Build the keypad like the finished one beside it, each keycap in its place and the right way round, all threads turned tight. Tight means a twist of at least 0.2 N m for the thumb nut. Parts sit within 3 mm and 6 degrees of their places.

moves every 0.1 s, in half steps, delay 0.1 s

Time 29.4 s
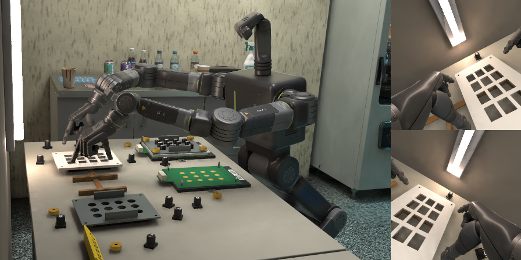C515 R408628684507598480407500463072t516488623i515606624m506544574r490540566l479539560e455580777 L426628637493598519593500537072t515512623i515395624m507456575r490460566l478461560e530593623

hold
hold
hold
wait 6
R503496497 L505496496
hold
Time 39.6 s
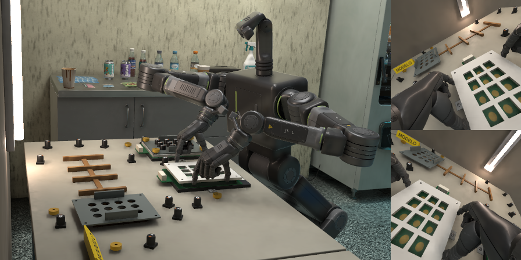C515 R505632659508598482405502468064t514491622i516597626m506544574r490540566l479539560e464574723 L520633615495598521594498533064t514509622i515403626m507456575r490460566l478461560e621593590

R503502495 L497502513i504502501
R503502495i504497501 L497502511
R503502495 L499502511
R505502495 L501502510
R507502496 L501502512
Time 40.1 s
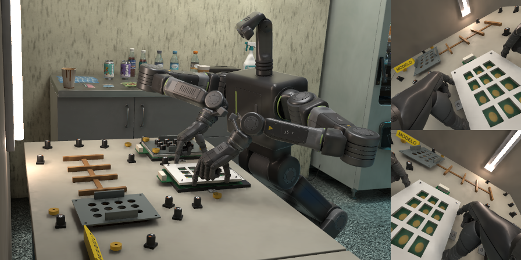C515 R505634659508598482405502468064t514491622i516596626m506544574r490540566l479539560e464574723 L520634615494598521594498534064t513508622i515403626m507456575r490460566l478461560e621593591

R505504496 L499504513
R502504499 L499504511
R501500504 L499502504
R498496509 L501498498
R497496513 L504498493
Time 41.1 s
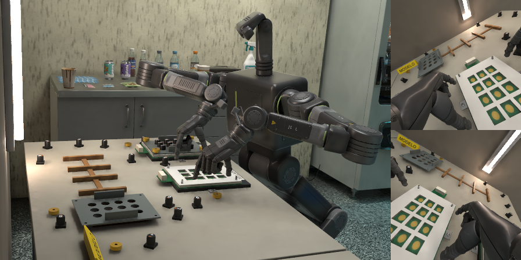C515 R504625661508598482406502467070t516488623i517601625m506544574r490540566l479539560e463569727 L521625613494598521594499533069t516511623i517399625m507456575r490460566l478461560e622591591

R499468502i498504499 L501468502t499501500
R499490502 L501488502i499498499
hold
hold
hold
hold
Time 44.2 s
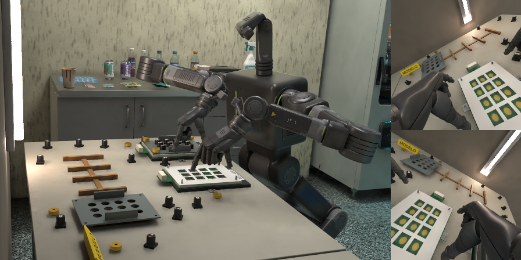C515 R504621661508598482406502467071t515488623i515603625m506544574r490540566l479539560e463567728 L520621614494598521594498533072t515512623i516395624m507456575r490460566l478461560e621590590

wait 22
B501505500
B505517499
B509531499
L504502493500500500500 B512539499
B511538499
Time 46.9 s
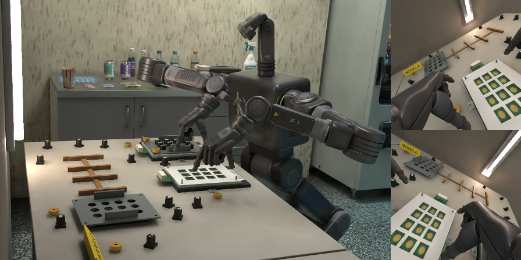C515 R507621651508598481405502467071t515488623i515603625m506544574r490540566l479539560e466567717 L523621604494598521594499533072t515512623i516395624m507456575r490460566l478461560e624590580

B508528499
B503513500
hold
hold
R499498504
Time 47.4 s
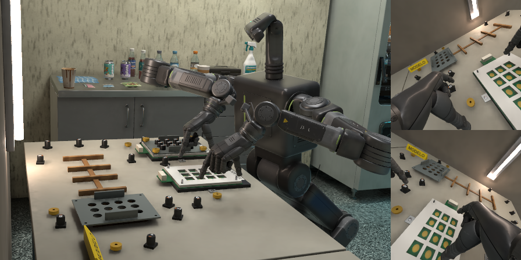C515 R509621645508598481405502468071t515488623i515603625m506544574r490540566l479539560e468567712 L525620598494598520594499533072t515512623i516395624m507456575r490460566l478461560e625590572

hold
hold
hold
hold
hold
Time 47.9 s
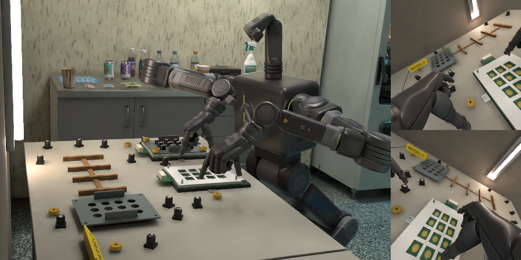C515 R509621644508598482405502467071t515488623i515603625m506544574r490540566l479539560e468567711 L526621596494598521594498533072t515512623i516395624m507456575r490460566l478461560e626590573

hold
hold
hold
hold
hold
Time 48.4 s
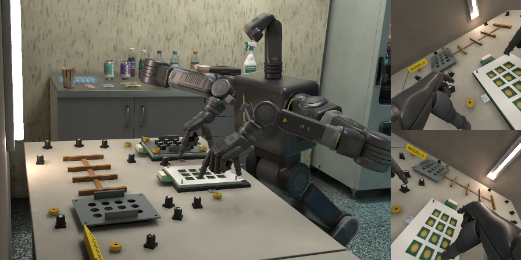C515 R509621644508598482405502468071t515488623i515603625m506544574r490540566l479539560e468567711 L526621596494598521594498533072t515512623i516395624m507456575r490460566l478461560e626590573

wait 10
R467498507498504501500t500503501i500496501 L509478481496494499500
R428500511496510499500t500509501i500491501 L521458455491490496500
R388500516492516500500t500511501i500489500 L530434428486484494500
R368500519490518501500t500512500i500494499 L537424415483480492500
R354500519490520501500t500511500i500497498 L540414404481476493500
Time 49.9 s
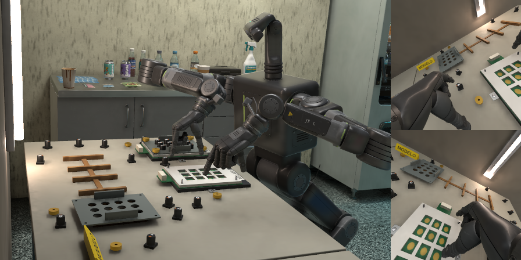C515 R493621646507597478403501475054t515498624i515591627m506544574r490540566l479539560e463570725 L530612586496599514591498540072t515512623i516395624m507456575r490460566l478461560e629587573

R354502519490520501500t500512500i500494499 L541416406481478493500
R354502519490520501500t500513500i500489500 L534430420484482494500
R354500521490520503500t500512500i500488500 L525448441486486495500
R352500522490522503500t500511500i500488500 L514470469493492496500
R356500519490522501500t500509500i500493500
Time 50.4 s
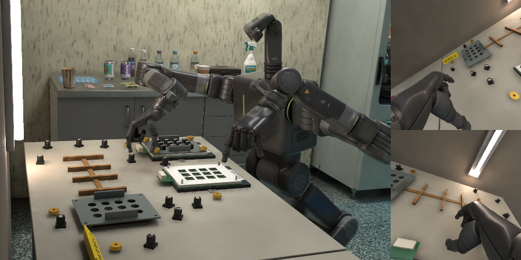C515 R456622650502595470400499491030t515516624i515578626m506544574r490540566l479539560e460575745 L539596565499600501584500555072t515512623i516395624m507456575r490460566l478461560e629584573

R356502519490520501500t501508499i501489499m500500499r500500499l500500499
R356500519488520503500t500498500i500498500m500500501r500501500
R356500519488520503500t500501500i500498500m500500501r500500501
R355498517490520501500t500513497i501487497m500500499r500500499l500500499
R353500517490520501500t499501500i499500500m500500499r500499500l500500501e498506478
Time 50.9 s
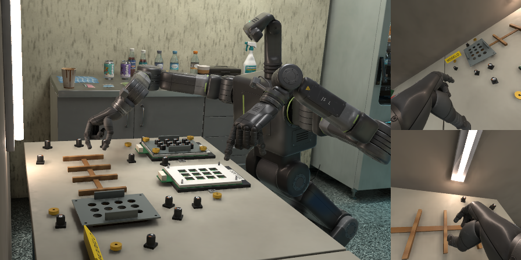C515 R419622654495592462400499509019t515522624i516570625m506543575r490540566l479539559e459579748 L539595565500600500584500555072t515512623i516395624m507456575r490460566l478461560e628584573

R357502516490522501500t500498501
R357502516488524503500m500500501r500500501
R367506514488522503500
R401526510490516503500
R443544505
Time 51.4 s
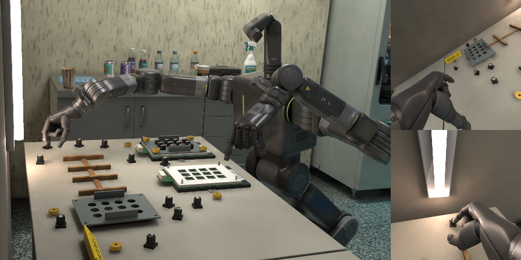C515 R384624658488589456404500527019t515523625i515570625m506543574r490540566l479539560e459583737 L539595565500600500584500555072t515512623i516395624m507456575r490460566l478461560e628584573

R479536499
hold
hold
hold
hold
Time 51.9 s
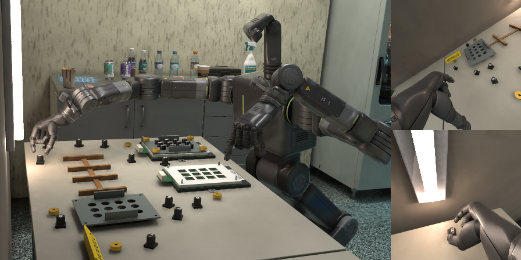C515 R379630658486588455404500529019t515523625i515570625m506543574r490540566l479539560e460585735 L539595565500600500584500555072t515512623i516395624m507456575r490460566l478461560e628584573

hold
R501498502
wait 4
R502510501t500504500i500498500
R502522501t500507500i500495500
R502528501500498500500t500507500
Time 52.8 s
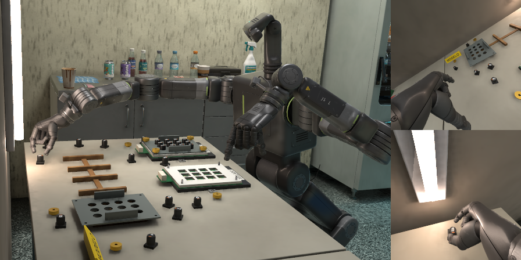C515 R379632658486588455404500529015t515526625i515569625m506543574r490540566l479539560e460586735 L539595565500600500584500555072t515512623i516395624m507456575r490460566l478461560e628584573

R501522502t500506500i500495500
R501512502i500495500
Rt500501500i500497500
Rt500506498i501495498m500500499r500500499l500500499
R501496502t501512496i502490497m500500497r500500497l500500497
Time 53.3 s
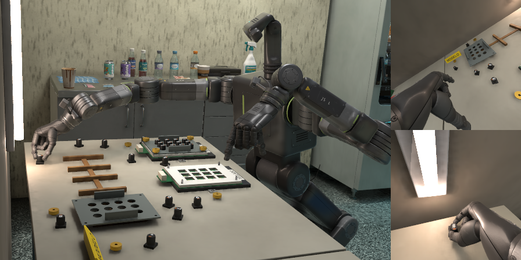C515 R379636658487588455404500528008t515531625i515564626m506543574r490540566l478539560e460588734 L539595565500600500584500555072t515512623i516395624m507456575r490460566l478461560e628584573

R501476502t501515495i502487496l501500497
R501452502m500500497r500500497
R502440501500500500500i502486496m500500497r500500497l501501498
R503444503m500500497r500500497l501500498
R501464502m500500497r500500497l500500498
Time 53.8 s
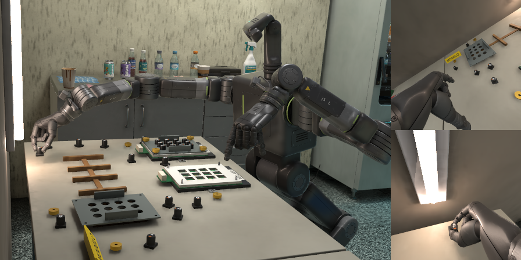C515 R379626658487588455404500528005t515533624i516564625m506544569r490540561l479540556e460583735 L539595565500600500584500555072t515512623i516395624m507456575r490460566l478461560e628584573

Rm500500497r500500497l500500498
hold
Rm500500497r500501497l500501498
hold
R507496502
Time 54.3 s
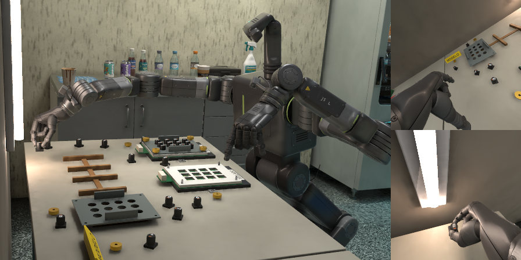C515 R379624658487588455404500528006t515533624i516564625m506544565r490540558l478541553e460583734 L539595565500600500584500555072t515512623i516395624m507456575r490460566l478461560e628584573

R528484503499500498500t502513496m500501498r500501499l500501498
R556474501
R597476498497498497500
R628488496496496495500r499502499
R646496497496496493500
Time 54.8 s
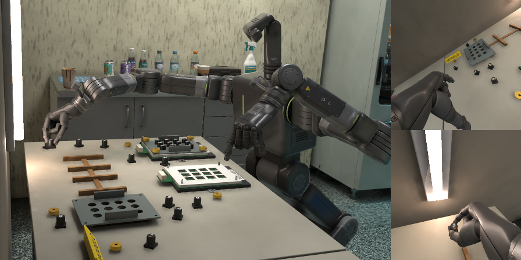C515 R396621657489588454404502527006t516533624i516563625m506545563r490542556l478542551e459580745 L539595565500600500584500555072t515512623i516395624m507456575r490460566l478461560e628584573

R650498496498496494500
R650498496498496494500
R650500494498496492500
R652500496
R652498496498498492500e500488492
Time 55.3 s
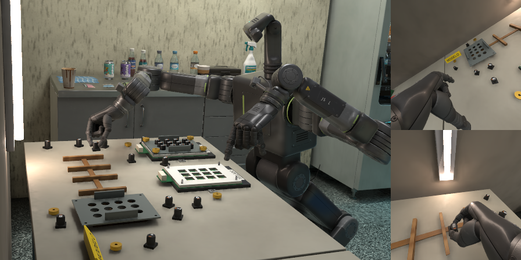C515 R434621655494587452403507525006t516533624i516563625m506545563r490543556l478542551e460579752 L539595565500600500584500555072t515512623i516395624m507456575r490460566l478461560e628584573

R652498494498496492500
R650498494498496492500
R652500494498496494500
R652500496498496494500
R652500496498496494500
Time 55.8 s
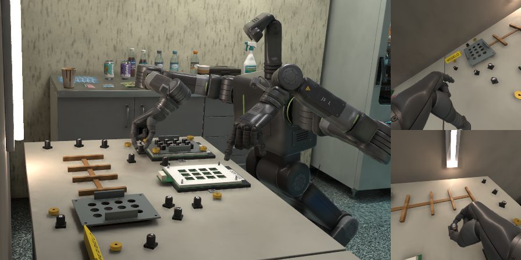C515 R471621654499586450403512522006t516533624i516563625m506545563r490543556l478542551e460577741 L539595565500600500584500555072t515512623i516395624m507456575r490460566l478461560e628584573

R652498494496496493500e518458400
R652498494496498493500e533418387
R652498496498498494500e554388378
R653502498498496494500e568410369
R642508496498496494500e578436375
